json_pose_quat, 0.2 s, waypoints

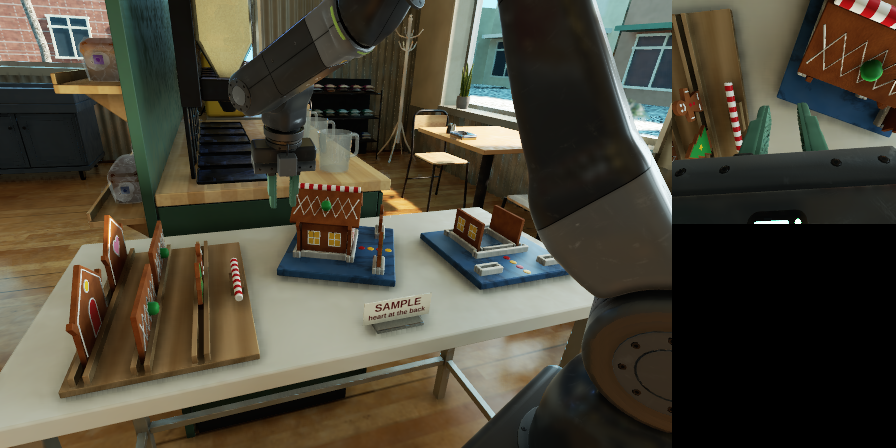R 643 44 172, 20 -8 -98, -35 -94 1, 27. Base. Camera 44 390 429, 71 -57 -41, -61 -79 4
{"arm": {"position": [0.643, 0.044, 0.172], "rotation": [0.022, 0.979, -0.175, 0.107], "gripper": 0.027}, "base": [0.000, 0.000, 0.000]}

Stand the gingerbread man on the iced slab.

{"arm": {"position": [0.679, 0.138, 0.161], "rotation": [0.033, 0.969, -0.169, 0.179]}, "base": [0.000, 0.001, 0.000]}
